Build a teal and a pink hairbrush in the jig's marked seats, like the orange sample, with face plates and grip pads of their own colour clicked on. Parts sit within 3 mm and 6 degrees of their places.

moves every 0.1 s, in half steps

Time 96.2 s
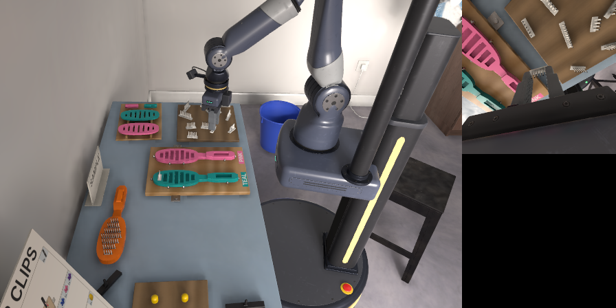C538 R499656480500600501524499597025e561539490

R430496394498476498500
R430500392498476500500
R428502392498476500500
R428500392498478500500
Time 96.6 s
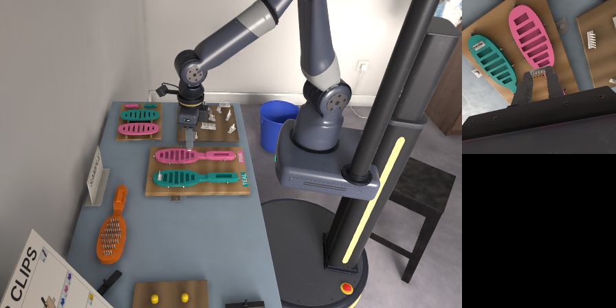C538 R483655457501600501506499600025e547544481

R433500397498478500500
R441504406498480502500
R453512428498484502500
R468520451500490500500
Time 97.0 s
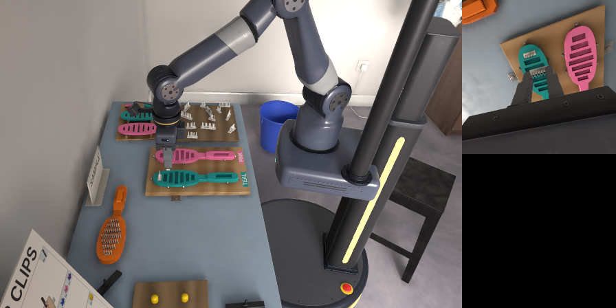C538 R472656440500600501494499600025e536553470

R484526479
R495528497498498500500
R500516502
R502504502
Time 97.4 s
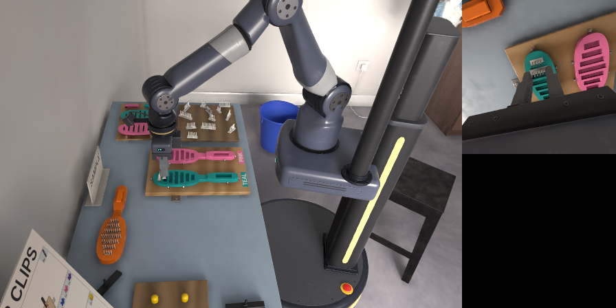C538 R469662437501600500492500600025e532556467

hold
hold
hold
R502504502
R503510504
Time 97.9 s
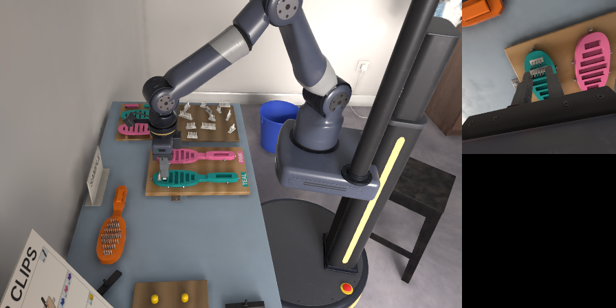C538 R470663437501600500492500600025e532556467

R503514504
R500514502
R500508502
R502502502
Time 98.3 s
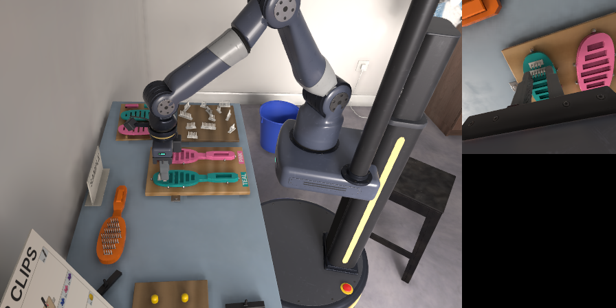C538 R470665437501600500492500600025e531557467

hold
hold
R502500502500500500510
R502500502500500500509
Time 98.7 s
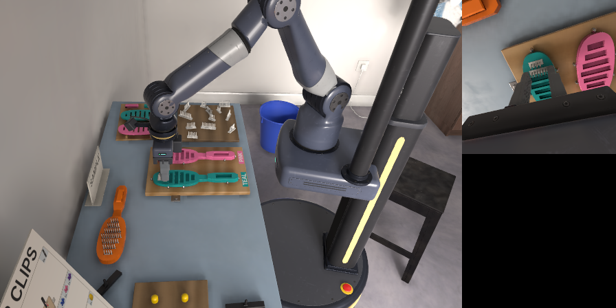C538 R470665437501600500492500600034e531557467

R500498502
hold
hold
hold
R502474502500500500509
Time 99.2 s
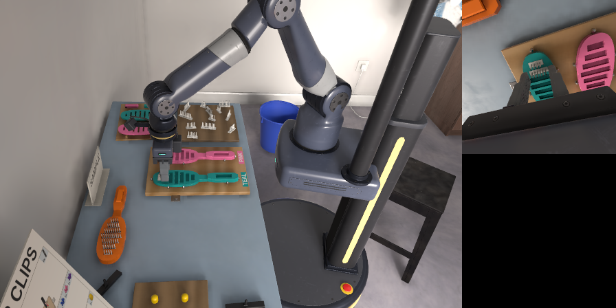C538 R470665437501600500492500600034e531557467

R503452505
R516462527500502500500
R530488557500506500500
R544498587500510500500
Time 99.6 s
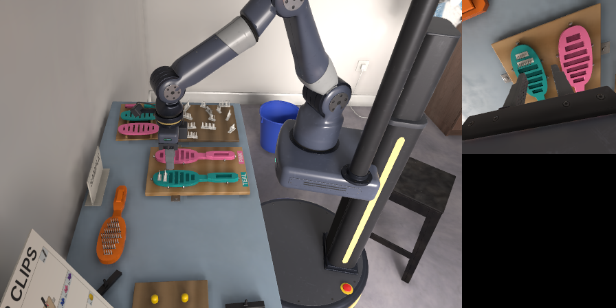C538 R474659445501600500495500600043e536552471

R556498607500514500500
R562498616500514500500
R562498618500514500500
R560498619502514500500
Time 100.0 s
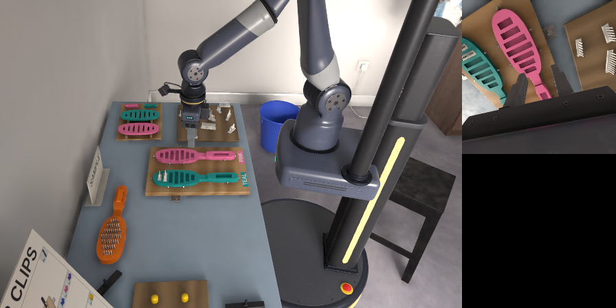C538 R487659470500600499506501600043e546544483

R560498619502514500500
R562498618502514500500
R562498618502514500500
R560498619502514500500
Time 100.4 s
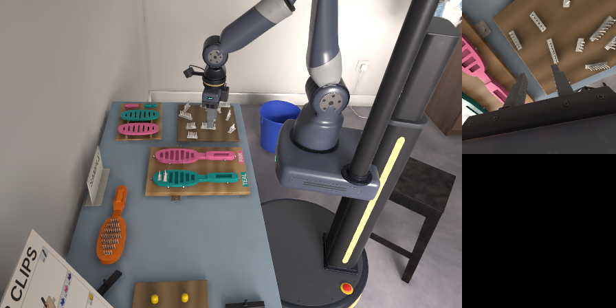C538 R499659493500600500515500599043e558540493

R557500615502512500500
R553502604502512500500
R546506591502510500500
R531516563502506500500
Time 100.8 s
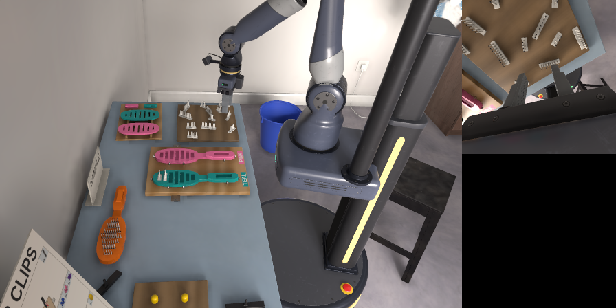C538 R512660516500600499524501597043e565538499

R517524535502504498500
R507518515
hold
R500500502
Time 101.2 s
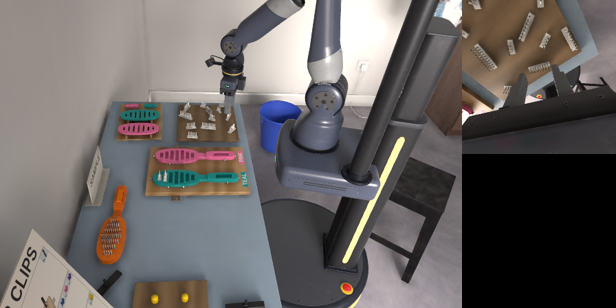C538 R513663519501600500525500597043e562539501

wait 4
R500500500
hold
hold
R502510500
R502520500
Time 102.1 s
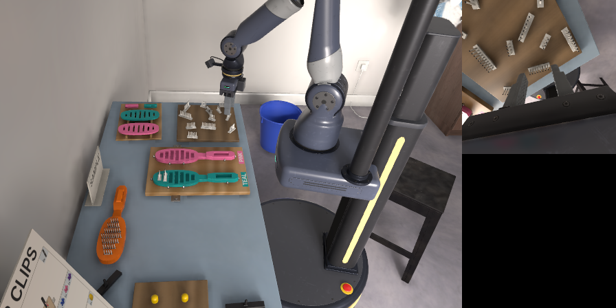C538 R513664519501600500525500597043e561539501

R502522500
R502522500
R500514500
hold
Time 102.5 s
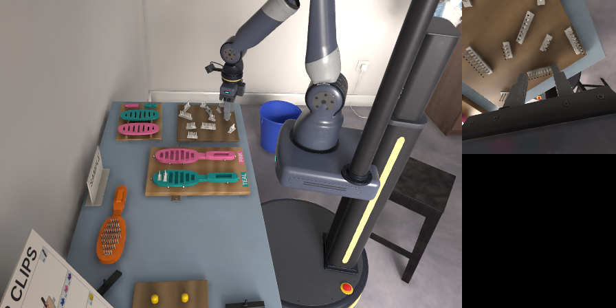C538 R513668519501600500525500597043e557540503

hold
hold
R502498500500500502460
R502500500500500502460
R502500500500500500460
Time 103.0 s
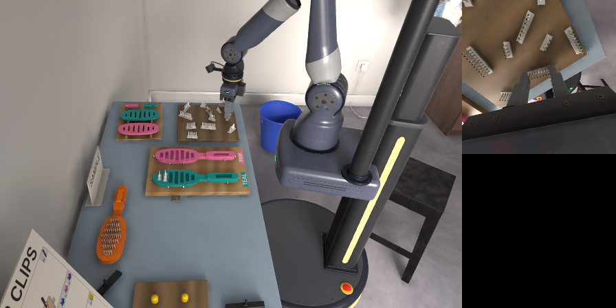C538 R513668519500600500525500597035e558540503

hold
hold
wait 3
R500472502
R498448498
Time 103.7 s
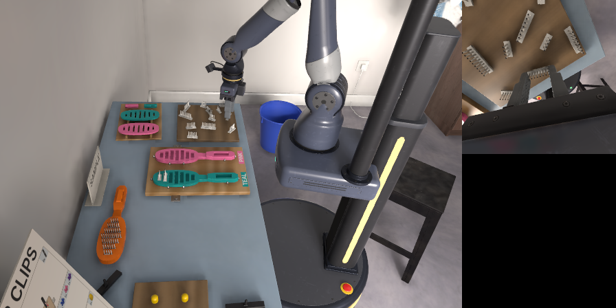C538 R513666519501600500525500597034e560539502

R491444484500498500500
R482456463500496500500
R468472431498492500500
R454488401498488500500
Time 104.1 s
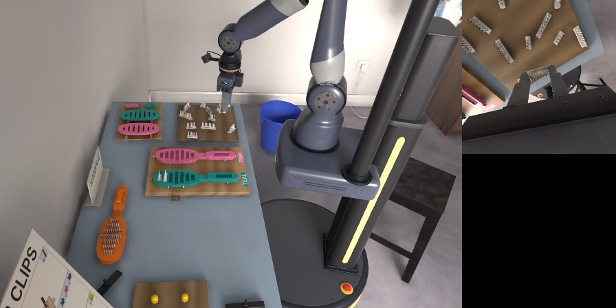C538 R509656511500600500522499598034e566537497

R447498388498486500500
R445500387498486500500
R447500386498486500500
R447502386498486500500
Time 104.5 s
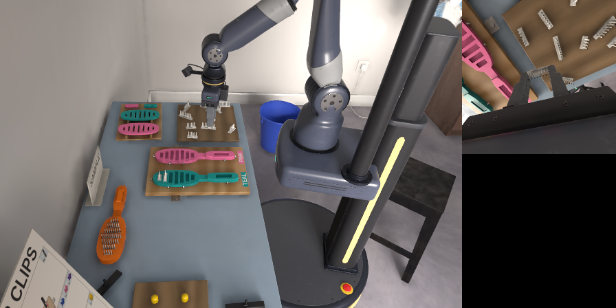C538 R497656486500600501511499599034e558539491

R447502384498486500500
R444500383498486500500
R445500385498486500500
R447502386498486500500
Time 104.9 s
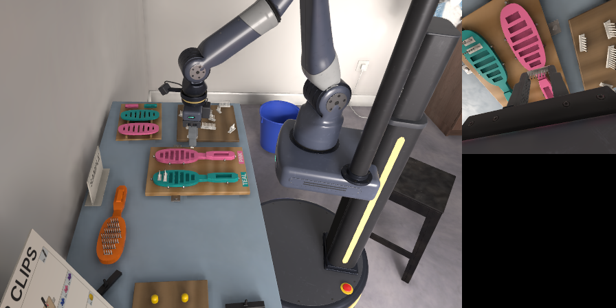C538 R485656461500600501501499600034e547544481

R450502394498488500500
R454504403498488500500
R463512426498490500500
R476520450
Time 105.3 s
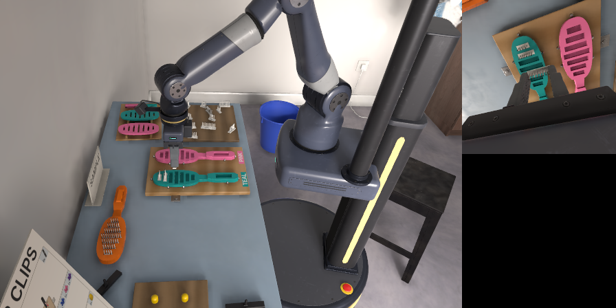C538 R475657440501600501492499600034e538551470

R489526476498498500500
R497528495
R500518502
hold
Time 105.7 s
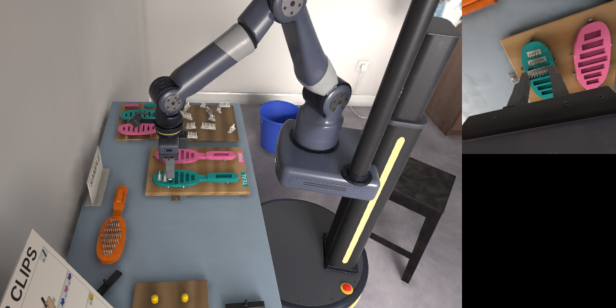C538 R473662437501600500491500600034e534555468

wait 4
R503498504
hold
hold
hold
R502504502
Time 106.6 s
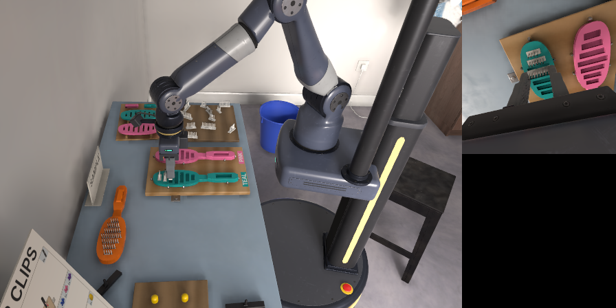C538 R474662437501600500491500600034e534554468

R502510502
R500514502
R500514502
R502508502
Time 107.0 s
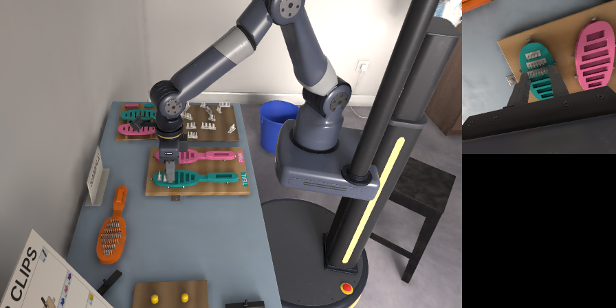C538 R473665437501600500491500600034e533556467

hold
hold
R500500502500500500510
R500500502500500500509
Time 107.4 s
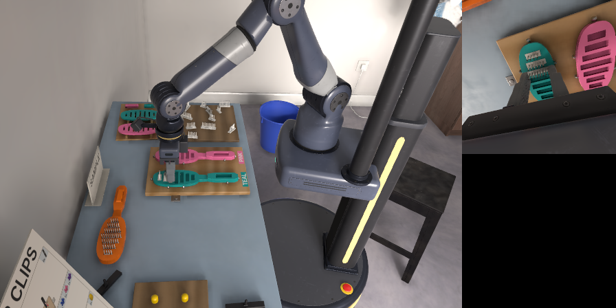C538 R474666437500600500491500600038e533556467

hold
hold
hold
R502498502
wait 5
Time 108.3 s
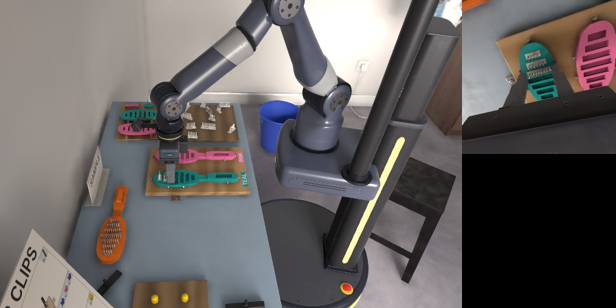C538 R474666437501600500491500600043e533556467

R500472502500500500508
R503452505500498500500
R509462527500484500500
R518488551500468500500
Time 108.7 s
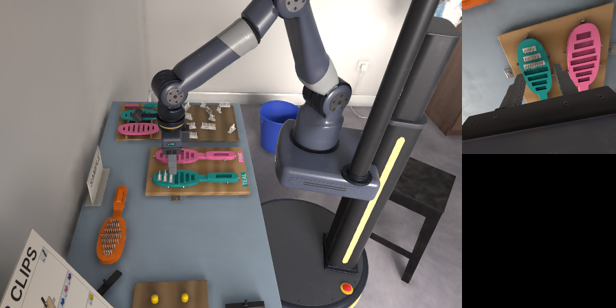C538 R475659441501600500483500598051e536553470

R528498578500452500500
R536498599500440500500
R540498610500432500500
R541498612500428500500
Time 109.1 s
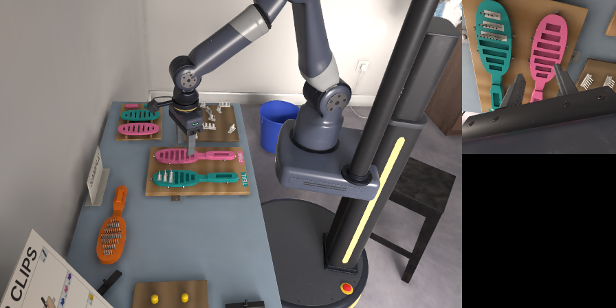C538 R481659459500600500446500584051e543547479

R541498612500428500500
R541498612502430502500
R539498613502430502500
R537500607502434500500
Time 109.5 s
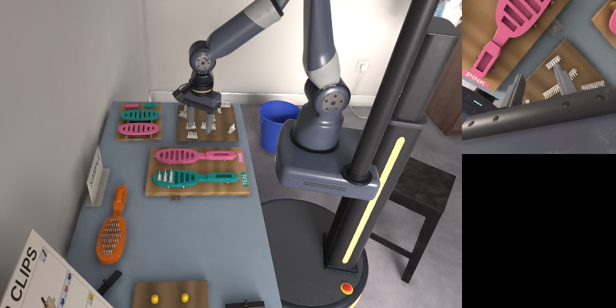C538 R491659486500600500408500539051e551542490

R535502593502440500500
R528504578502450500500
R519512553502466500500
R510520531502482500500
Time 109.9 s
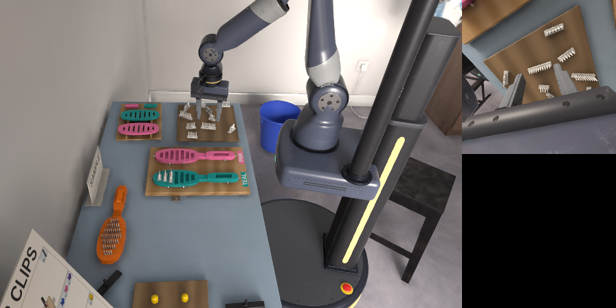C538 R496661501500600500400500508051e554541495

R505516513502492500500
hold
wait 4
R500500500
hold
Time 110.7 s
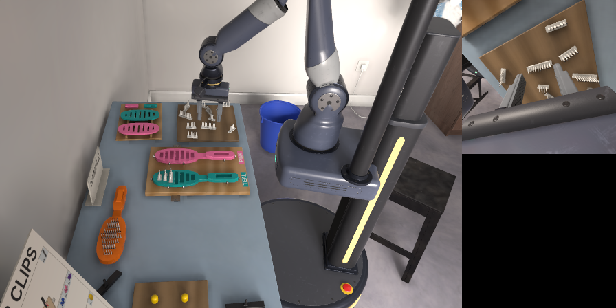C538 R497663501500600501400500506051e553541496

hold
hold
R500510500
R500520500
R500524500
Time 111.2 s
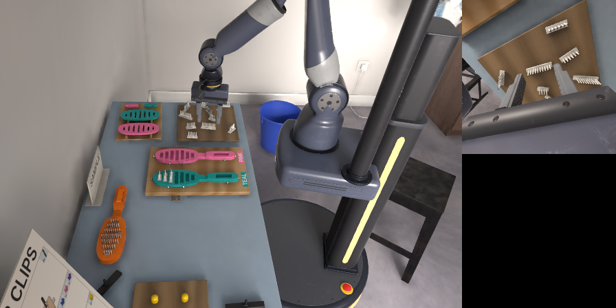C538 R496665501500600501400500506051e551542496

R502522500
R502514500
hold
hold
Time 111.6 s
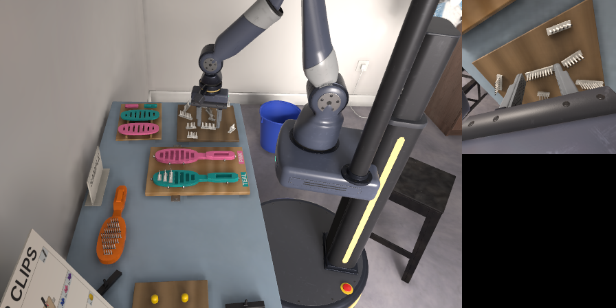C538 R496668501500600501400500506051e548543496

hold
R500498502500500500460
R500498502500500500460
R500500502500500500460
R502500500500500500460
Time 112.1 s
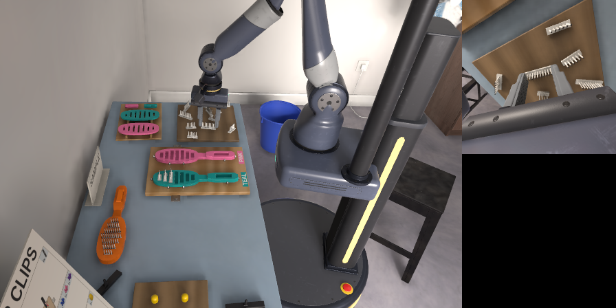C538 R496668501500600501400500506042e548543496

R502500500500500500490
R502500500498500500490
R500500502498500500490
hold
hold
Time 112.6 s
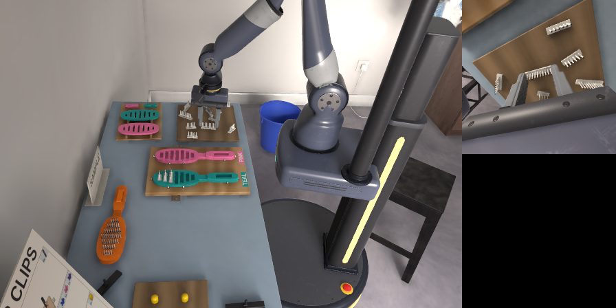C538 R496668501500600500400500506042e548543496

hold
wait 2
R500474500
R499448496500502500500
R494442481500512500500
